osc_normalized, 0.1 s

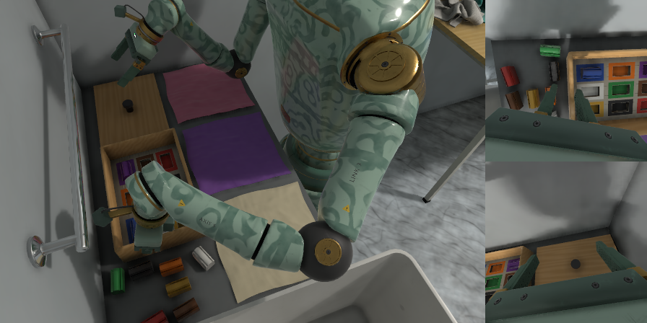R 553 -251 177, 76 -1 -65, 0 -100 1, 110. L 590 236 101, 25 -8 -96, -29 -96 1, 34. Base. Camera 503 583 782, -21 -55 -81, -94 35 -1

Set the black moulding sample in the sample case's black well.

[0.000, 0.000, 0.000, 0.000, 0.000, 0.000, -1.00, 0.026, 0.031, -0.024, 0.007, 0.004, 0.105, 0.38, 0.000, 0.000, 0.000]
